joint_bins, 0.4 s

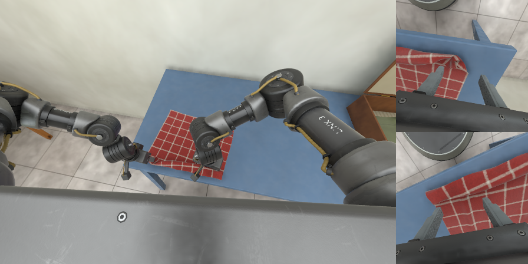R joints 73 -5 -119 105 -73 -29 40, 348 -27 68, 13 -4 -99, 31 95 1, 80. L joints 72 43 -122 123 -45 -47 -38, 367 262 67, 25 -7 -97, 24 97 0, 70. Torso joints 836. Base. Head 3 60. Camera 117 4 755, 50 3 -87, 5 -100 0

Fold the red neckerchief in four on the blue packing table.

134 129 124 126 137 138 164 171 135 117 128 122 111 138 189 155 128 128 128 128 128 128
